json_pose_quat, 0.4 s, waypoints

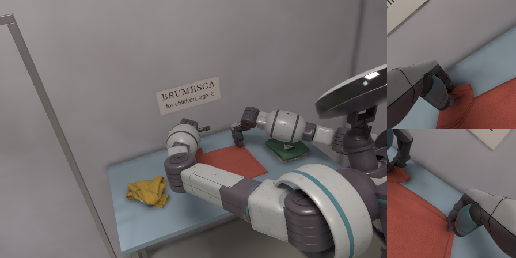R 924 -99 22, 0 0 -100, 99 -11 0, 4, tips 22 44 154, 30 67 156, 6 70 155. L 1022 152 21, -1 1 -100, -100 10 1, 12, tips 22 -40 153, 30 -70 155, 6 -75 154. Base. Camera -309 608 1030, 80 -29 -53, -42 -90 -13
{"right": {"position": [0.924, -0.099, 0.022], "rotation": [0.003, 0.746, 0.666, -0.001], "gripper": 0.004, "thumb": [0.022, 0.044, 0.154], "index": [0.030, 0.067, 0.156], "middle": [0.006, 0.070, 0.155]}, "left": {"position": [1.022, 0.152, 0.021], "rotation": [0.001, 0.672, -0.741, -0.005], "gripper": 0.012, "thumb": [0.022, -0.040, 0.153], "index": [0.030, -0.070, 0.155], "middle": [0.006, -0.075, 0.154]}, "base": [0.000, 0.000, 0.000]}

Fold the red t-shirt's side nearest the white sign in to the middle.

{"right": {"position": [0.920, -0.098, 0.021], "rotation": [0.002, 0.746, 0.666, -0.001], "gripper": 0.000, "thumb": [0.022, 0.052, 0.153], "index": [0.030, 0.060, 0.155], "middle": [0.006, 0.062, 0.155]}, "left": {"position": [1.017, 0.153, 0.018], "rotation": [0.001, 0.672, -0.741, -0.006], "gripper": 0.000, "thumb": [0.022, -0.046, 0.153], "index": [0.030, -0.062, 0.154], "middle": [0.006, -0.068, 0.154]}}
